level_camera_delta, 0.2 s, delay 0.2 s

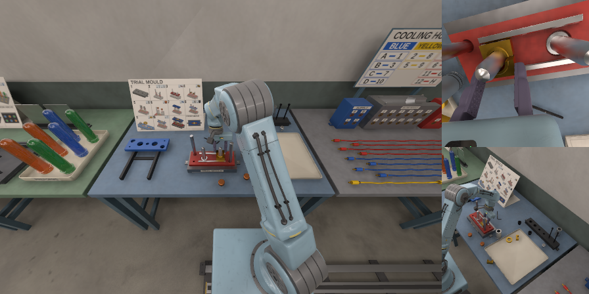R -23 533 479, 0 93 -37, -100 0 0, 39. Base. Head 0 47. Camera 617, 0 73 68, 100 0 0

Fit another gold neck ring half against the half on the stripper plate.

R500513499500500500490 E499500
